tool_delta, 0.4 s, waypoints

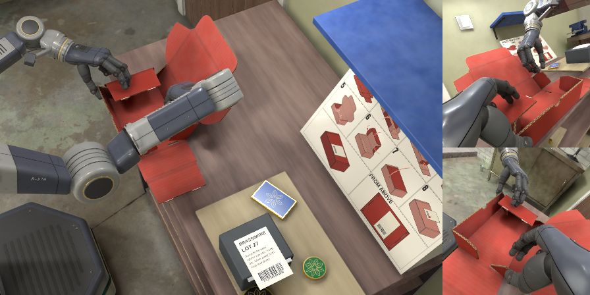R -101 1022 732, -15 98 -9, -52 0 85, 23, tips 15 28 124, 24 66 126, 6 65 125, -10 40 66, -21 39 60. L -276 1050 849, 47 78 -42, -86 51 -3, 68, tips 14 -5 125, 24 -88 125, 6 -89 125, -10 -40 66, -21 -39 60. Base. Camera 1878, 0 84 54, 100 0 0

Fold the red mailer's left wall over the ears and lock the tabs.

R496499522499500504488t501508499i500494499m500495499r500500500l500500500 L499501501500500499485t501497500i500500500m500506499r500501500l500500500 B500500500
